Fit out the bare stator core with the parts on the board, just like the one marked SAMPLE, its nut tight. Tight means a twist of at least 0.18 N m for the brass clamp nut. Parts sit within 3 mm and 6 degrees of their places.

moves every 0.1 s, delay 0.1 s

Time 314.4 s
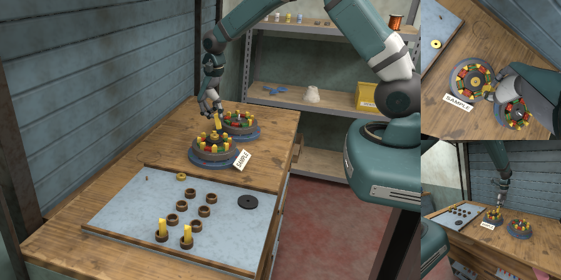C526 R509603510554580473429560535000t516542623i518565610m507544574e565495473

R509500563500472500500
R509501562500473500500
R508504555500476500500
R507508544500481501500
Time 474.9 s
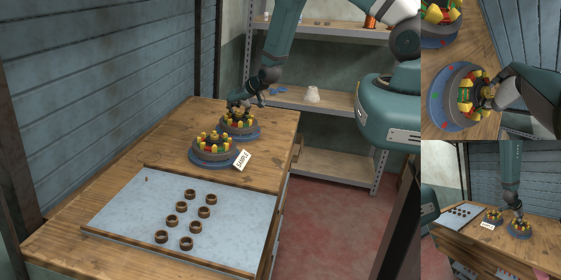C526 R528616548515589544405500532019t515523624i515569626m506544569e566484498

R499501500496505502500m500500497
R500500501492509504500
R500500502489513505500
R501500502487516506500m500500497
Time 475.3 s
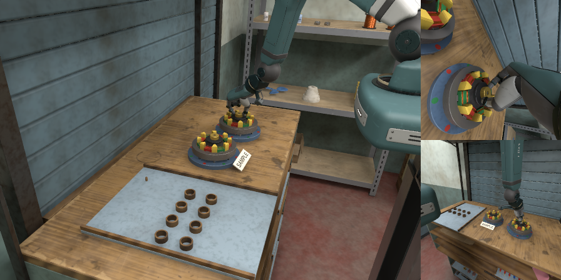C526 R528616548515592535409499541014t513527623i515569625m506544566e566483498

R502500502487517507500
R502500503488517507500t507522493i503476491m500501498
R503501503490516507500m500501499
R504501503492514506500t511523493i503477492m500501499
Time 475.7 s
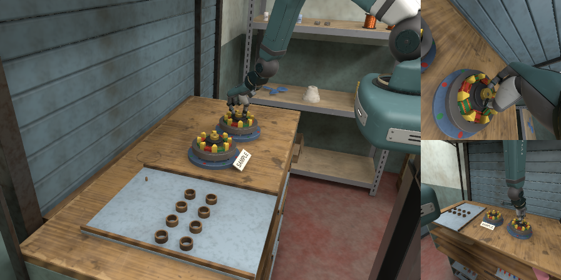C526 R528616548511598515421499561011t509527623i516563624m506544563e568482498

R503500502495509503500t508524493i503479493
Rt509524493
hold
Rt511524493
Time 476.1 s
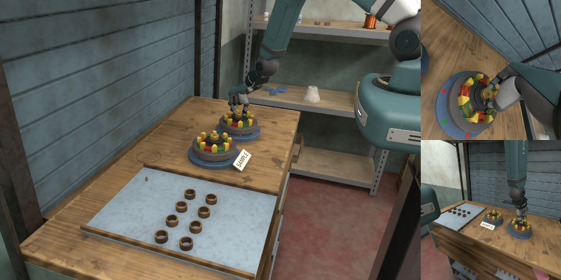C526 R528616548508599509428500569011t507528623i517562624m506545563e568482499

Rt511522494i502480493
Rt511520495i502483494
Rt511518496i502485495
Rt511517496i502486495
Rt511516496i501487496
Rt510515496
Rt510514497i500488497
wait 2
R503501502498503501500t511517496i502485495
R504501503497506503500t511518495i502484494
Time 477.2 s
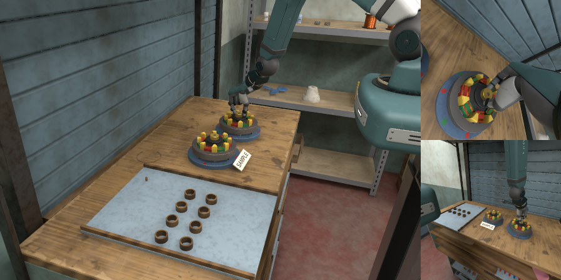C526 R528616548508599509427500569012t508527623i516563625m506545562e568482499

R505501504497508503500t511519495
R505501504496508503500
R505501503496508503500
R503501502497507503500
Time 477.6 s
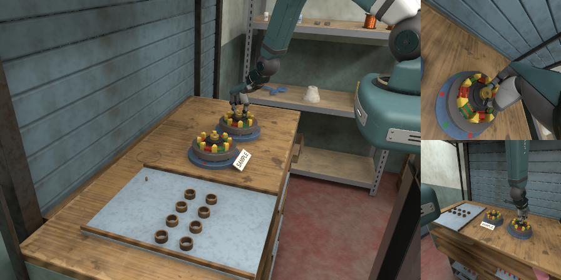C526 R529616549504600504434500575011t510528623i516563624m506545562e569482499

hold
Rt507516496
hold
hold
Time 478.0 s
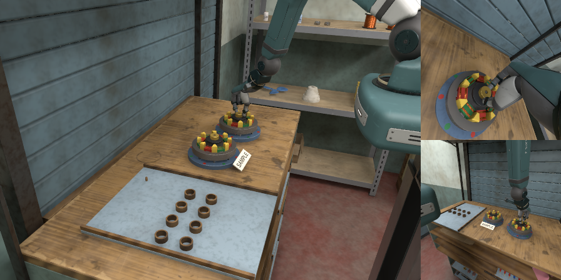C526 R529616549502600501439500579010t511529623i516563624m506545562e570482500

Rt503508498i501492498
Rt500500499i500499500
Rt500498500i500502500
Rt500496500i500504500
Rt502494500i500507500m500499503
Rt504494501i500509501m500499507
Ri499510501m500498507
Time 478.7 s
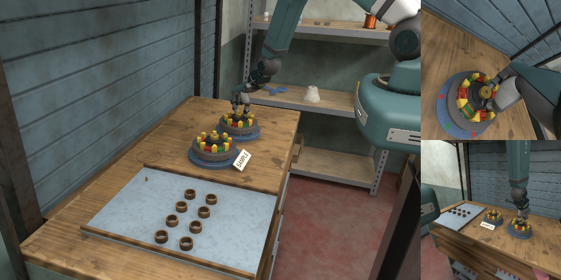C526 R529616549502600501439500579015t511525623i516566624m506545563e570482500

Rt503499501i499509501m500499507
Ri499508501m500500505
Ri500502500m500501504
Ri500497500
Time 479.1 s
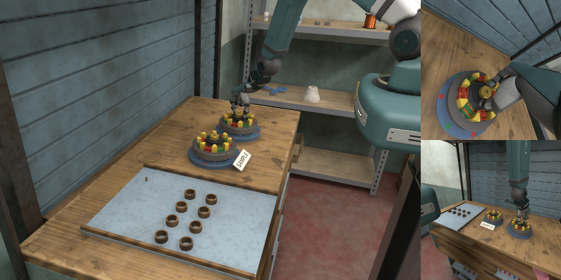C526 R529616549502600501439501579024t515520624i515576625m506543572e570483500

hold
hold
R499500499505492497500
R498500497511482492500
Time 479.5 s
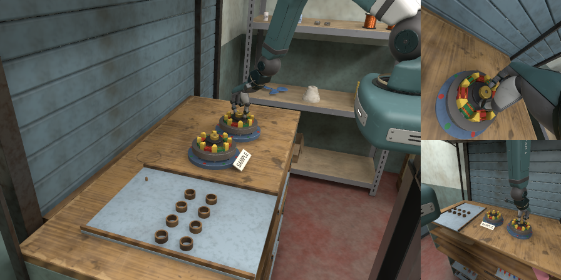C526 R529616549502600502438500578023t515520625i515573625m506544574e570483500

R497501495515474488500
R497501495518472487500
R497501495517475488500t500501500
R498501496513480490500
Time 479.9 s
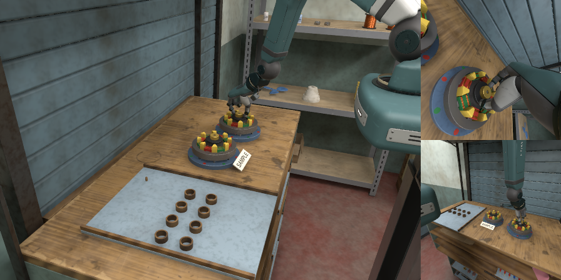C526 R529616548513595528414498550022t515521624i515573625m506544574e568483499

R498501497507489494500
Rt500499500
R500500500
R500500500500500500500
hold
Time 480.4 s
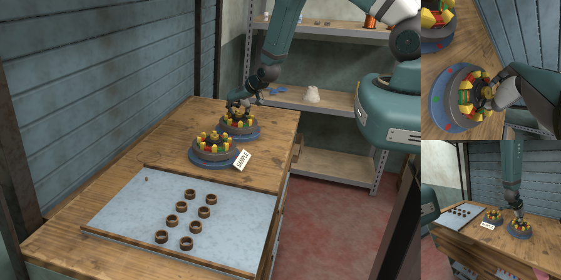C526 R528616548516591538407500537022t515521624i515573625m506544574e566483498

Rt500505500i500496500
hold
Rt500505500i500496500
Rt500500499i500495500
Rt501507499i501494499
Rt501519495i502483495m500500498
Rt503530491i504474491m500500497
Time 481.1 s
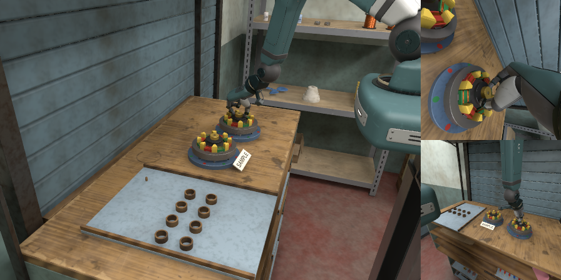C526 R528616548516591538407500537020t515522624i515570626m506544574e566483498

Rt503532489i504471489
Rm500500497
Rm500500497
Rm500500497
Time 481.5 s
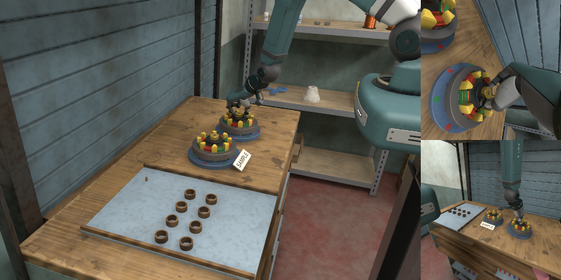C526 R528616547516591538407501537019t514523625i514570625m507544570e566483498

Rm500500497
hold
Rm500500497
hold
Rm500500497
R500500501500501501500
R500499502497505502500
R501499504494509504500m500501499
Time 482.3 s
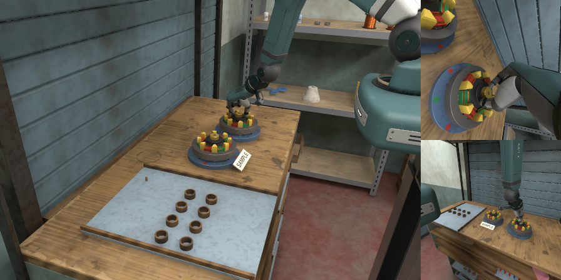C526 R528616547516591538407501538019t514523625i514570625m507544564e566483498

R502499505492511505500
R502500505491512505500
R502501504491513505500t505529490i505475491
R503500504492513506500
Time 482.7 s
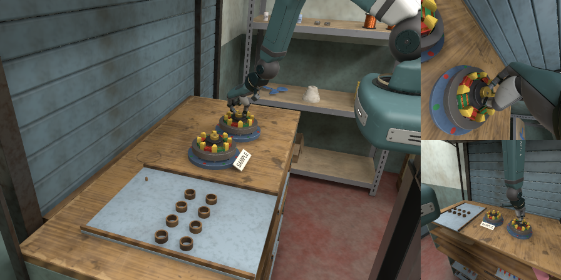C526 R528616548515596525414500550011t513528623i515563624m507545563e567483498

R504501504492513506500
R503503503492513505500t505531488i493478490
R503502502493513505500
R502502502494511505500t507530488i489478489
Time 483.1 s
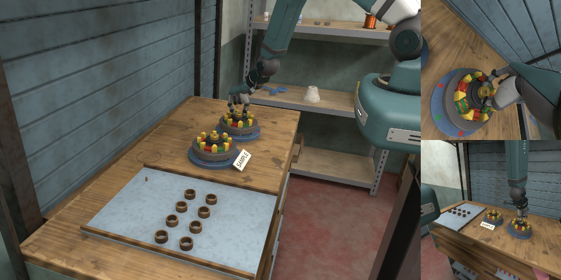C526 R529616549510599512425500566009t513528624i531559624m507545563e569482499

R502502502496507503500t509529489i490477489
R501501502t511529489
hold
R501501502t512529489i504479492
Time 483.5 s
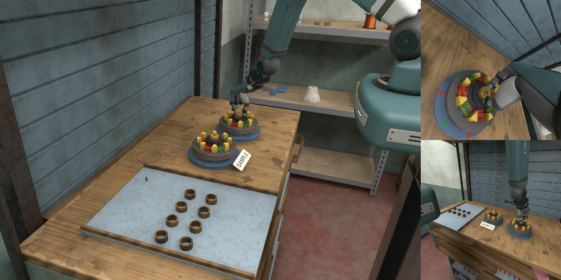C526 R529616549506600505433500574009t512529624i515561624m507545563e569482500

R499501500t514529489i504480492
Rt515528489
hold
Rt513528488
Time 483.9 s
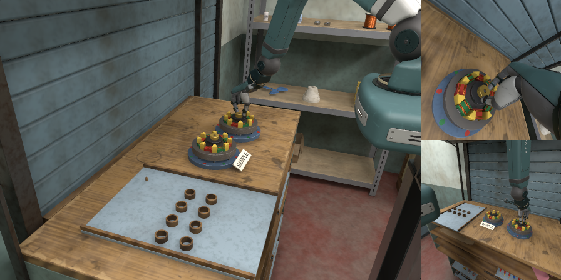C526 R530616550506600505433500574008t516530624i517561624m507545563e570482500

Ri502479491
Rt513529488
Rt512529488
hold
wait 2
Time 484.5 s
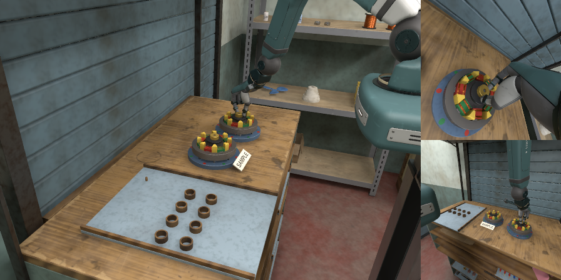C526 R530616550506600505432501574009t517529624i517561624m507545563e570482500

Rt511485500i499507499
Rt510481499i498507499
Rt511480499
Rt509486499i498508500
R502500501t508496500i501511501
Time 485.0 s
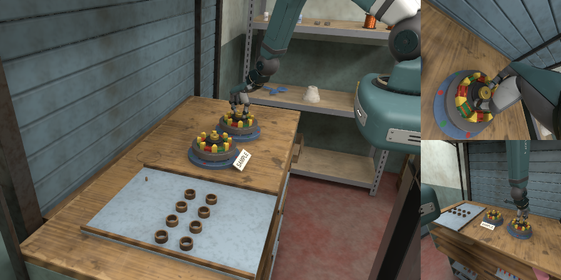C526 R529616549506600505432501574029t527512623i515568623m507545563e569483500

R502500501t505503501i504508502
Rt501506501
Rt499506501i504501501
Ri503500500
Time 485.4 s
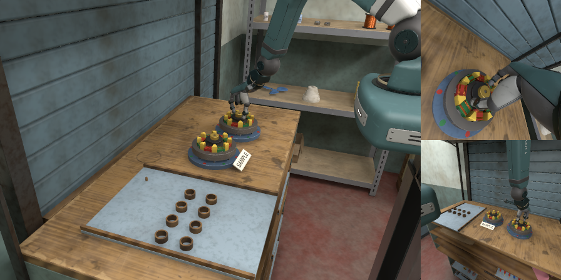C526 R529616550506600505433500574033t533513624i519577625m507545563e569483500

hold
hold
R500499500
R501498500
hold
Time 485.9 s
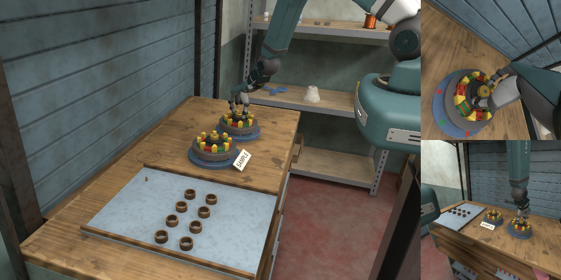C526 R530616550506600505433500574030t532515624i521577625m507545563e570482500

hold
hold
Rt499517500i501491501
Rt498528497i501483497
Rt499530495i501481495
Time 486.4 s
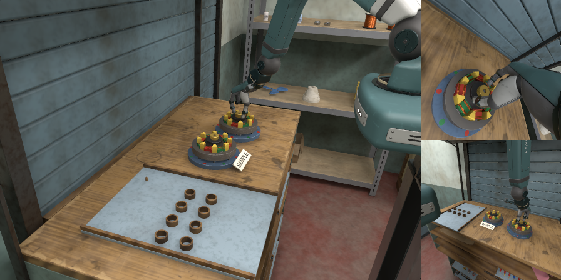C526 R530616550506600505433501574023t532521625i522573626m507545563e570482500

Rt497535490i500481495
Rt495535489i499482493
Rt496536488
Rt498535488
Rt500535488
hold
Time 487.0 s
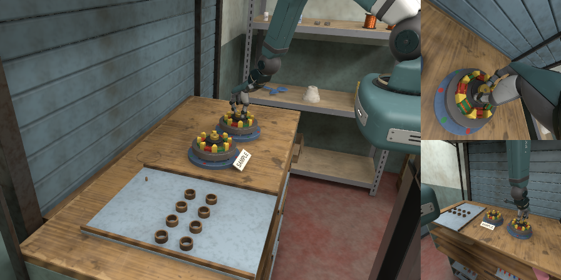C526 R530616549507600504433502574016t532525626i523566624m507545563e570482500

hold
R498499503499500499500
R498499503497500498500
R498499503497500498500
R498498503497500498500t499534488i498483494
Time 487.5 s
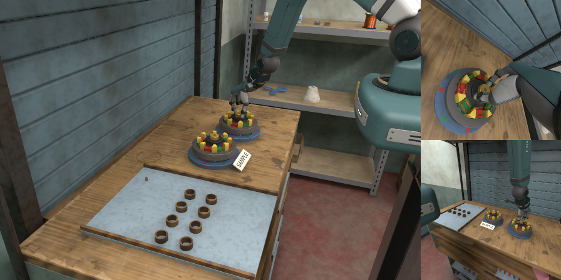C526 R530616549509600501433505574015t533525626i523566624m507545563e570482500

hold
Rt499529489
hold
Ri498483494
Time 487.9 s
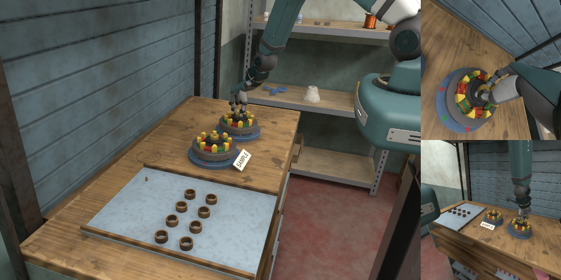C526 R530616549511599499433508574009t534531625i523565623m507545563e570482500

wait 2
R501499502499506503500t499528489i499483494
R503500502498511506500
R504500502497513508500
R504500501497513507500
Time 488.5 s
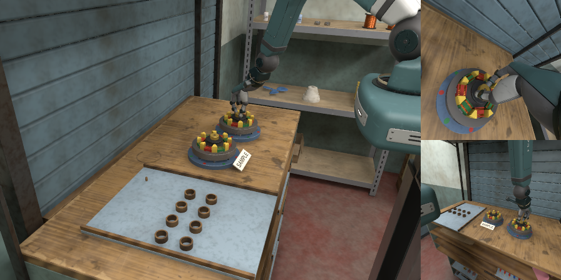C526 R531616549505600496440507579009t533531625i524566624m507545563e570482500

R504500502498508505500
hold
R502499502
hold
R502499502500501501500
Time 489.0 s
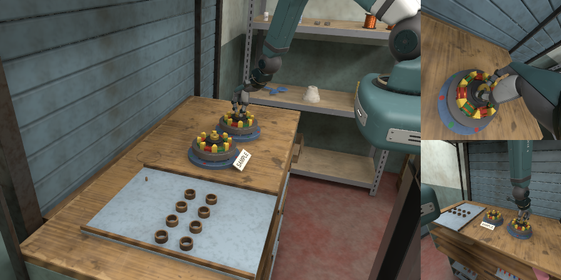C526 R531616549500600494447505584009t532532625i524567624m507545563e571482500

R503500502499505503500
R504500502499508505500
R505500502498510506500
R505501502498511507500
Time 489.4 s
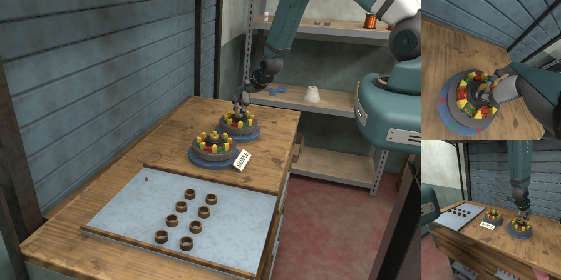C526 R531616549494600493452503588009t532531625i525567624m507545563e571482501

R506501502498511507500
R506501502499509506500
R505501502499506504500
Rt506527488
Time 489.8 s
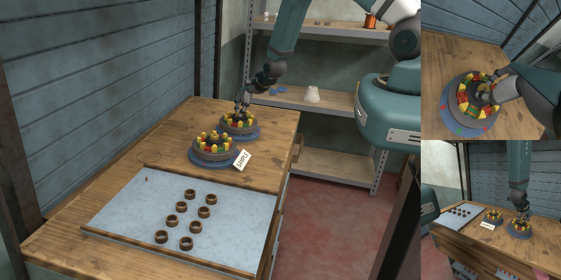C526 R532616548484599493464501593010t532532625i525568624m507545563e572482501

Rt509527488
Rt511527487
Rt508502496i499500499
Rt505474503i501513500
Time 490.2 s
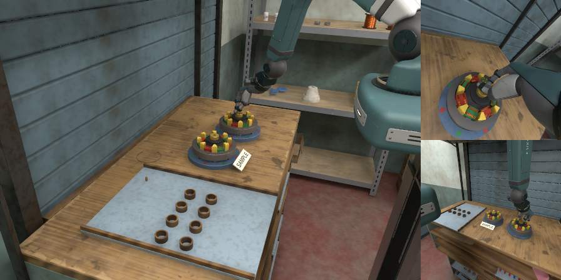C526 R532616549483598493465501594000t544552615i524564624m507545563e572482501

Rt499471507i502513500
Rt491469506i502515500
Rt487473503i499506501
Rt490487502i497501501
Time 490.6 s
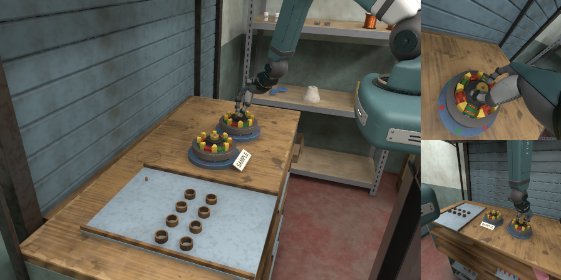C526 R533617549484598492465501594026t542521622i526578623m507545563e572483502

Rt493498501i496497501
Ri497497501
Rt498505501
hold
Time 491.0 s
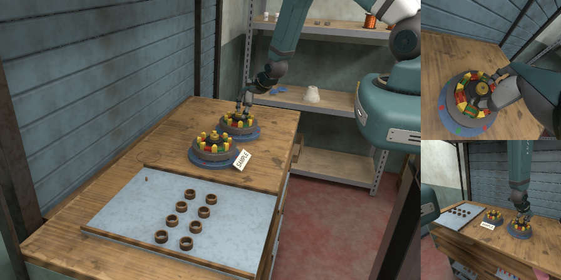C526 R533617549484598492465502594032t533513623i522577625m507545563e572483502

hold
hold
R499497500501497498500
R498495501503492495500
R496495501506484490500
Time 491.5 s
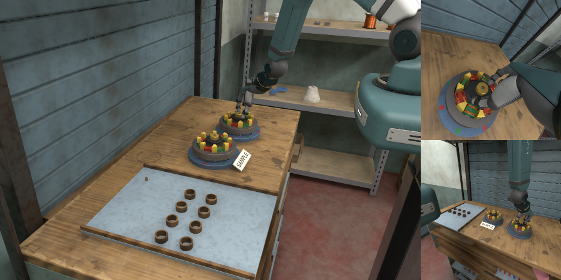C526 R533616549485599493464501593030t532515624i521577625m507545563e572482501

R494498501508477487500
R494500501508478487500
R495501500506483490500
R497501500504490495500
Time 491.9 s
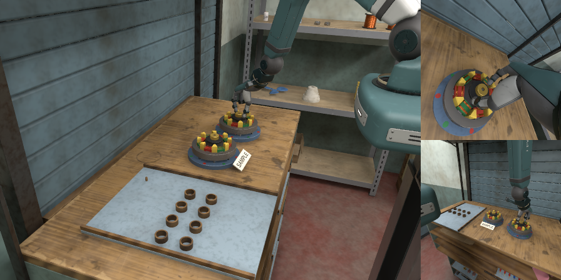C526 R531615550502600501439500580030t532515624i521577625m507545563e571481500

hold
R500500500500500500500
hold
Rt499509500i500493500
